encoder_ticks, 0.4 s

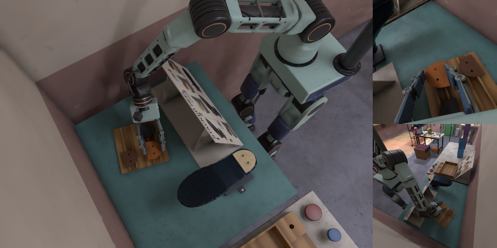R joints 8 62 -12 85 -112 -58 -138, 617 15 65, 19 62 -76, 96 -29 0, 55. Torso joints 448. Base. Camera 651 408 1130, -16 -36 -92, -88 47 -3
2141,2750,1906,3014,771,1393,476,55,448,0,0,2048

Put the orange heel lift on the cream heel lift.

2129,2711,1902,3038,759,1385,491,46,448,0,0,2048
